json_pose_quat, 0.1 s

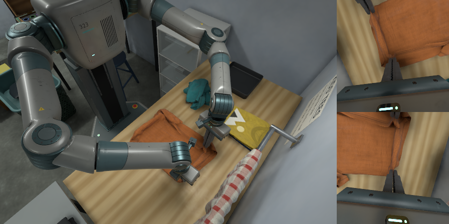R 729 -141 831, 9 11 -99, 100 0 9, 4. L 711 47 831, 5 -14 -99, -99 16 -7, 2. Base. Camera 825 -341 1608, -39 43 -82, 74 67 0
{"right": {"position": [0.729, -0.141, 0.831], "rotation": [0.005, -0.705, -0.706, -0.069], "gripper": 0.004}, "left": {"position": [0.711, 0.047, 0.831], "rotation": [0.028, 0.646, -0.760, 0.069], "gripper": 0.002}, "base": [0.000, 0.000, 0.000]}

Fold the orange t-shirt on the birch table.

{"right": {"position": [0.714, -0.145, 0.850], "rotation": [0.011, -0.706, -0.706, -0.065], "gripper": 0.000}, "left": {"position": [0.701, 0.051, 0.850], "rotation": [0.028, 0.598, -0.798, 0.067], "gripper": 0.005}}
